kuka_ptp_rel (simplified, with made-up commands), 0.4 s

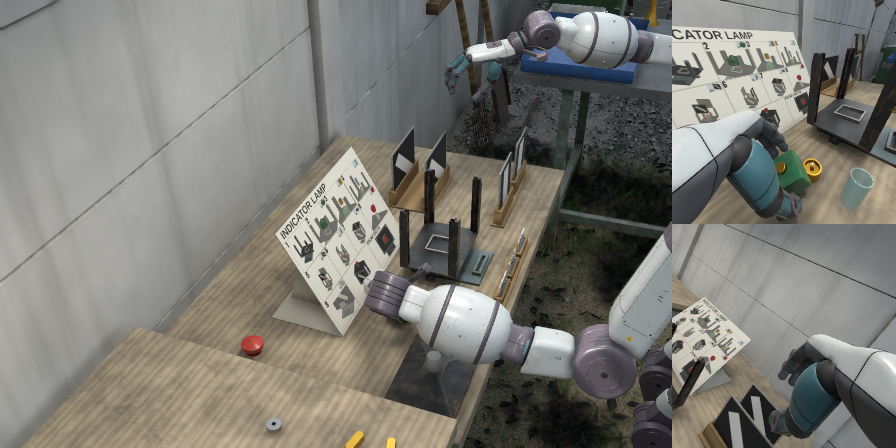R joints 32 64 -13 115 64 -43 7, 693 -355 1097, 39 18 -90, 82 38 43, 53, tips 22 22 153, 33 94 155, 9 95 154. L joints 31 17 2 86 59 -82 -22, 676 220 806, -22 -43 -87, -86 50 -4, 74, tips 21 -11 153, 34 -105 155, 9 -105 155. Torso joints 531. Base. Camera 170 1526 2029, 37 -73 -57, -91 -41 -6

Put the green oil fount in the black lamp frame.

R: GRIP(52.9)
L: GRIP(62.3)
L: SET_thumb({thumb_x 0.2, thumb_y -6.8, thumb_z 0.0})
L: SET_index({index_x 0.0, index_y 6.7, index_z 0.0})
L: SET_middle({middle_x 0.0, middle_y 7.2, middle_z 0.1})
